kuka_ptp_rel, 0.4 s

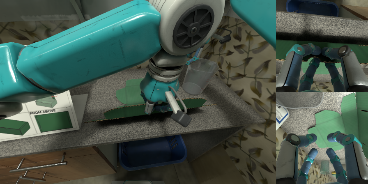R joints 42 17 -18 81 40 -101 -91, 539 -170 187, 13 23 -96, -53 84 13, 30, tips 0 -22 123, 22 0 123, 0 21 123, -21 0 123. L joints 46 0 -60 92 34 -108 47, 339 -44 145, 12 3 -99, -84 53 -9, 0, tips 0 8 120, 11 0 119, 0 -5 122, -6 0 122. Torso joints 646. Base. Head 0 45. Camera 157 0 382, 71 0 -71, 0 -100 0

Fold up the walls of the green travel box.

R: PTP_REL {A1 -6.59, A2 11.69, A3 -1.23, A4 10.94, A5 12.88, A6 -3.92, A7 15.01}
R: GRIP(29.8)
L: PTP_REL {A1 -4.01, A2 0.01, A3 -5.52, A4 -0.44, A5 -0.10, A6 4.43, A7 2.79}
